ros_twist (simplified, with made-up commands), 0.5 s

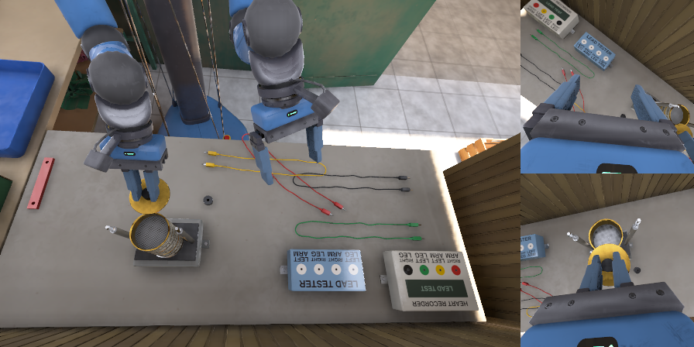R 635 -138 280, 50 -16 -85, -30 -96 0, 22. L 684 140 369, 58 10 -81, 18 -98 1, 94. Camera 835 -9 780, -33 20 -92, 29 95 10

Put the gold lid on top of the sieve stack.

right_twist: {linear: {x: 0.079, y: -0.025, z: -0.026}, angular: {x: 0.00, y: 0.00, z: 0.00}}
right_gripper: {position: 0.000}
left_twist: {linear: {x: 0.000, y: 0.000, z: 0.000}, angular: {x: 0.00, y: 0.00, z: 0.00}}
left_gripper: {position: 0.094}
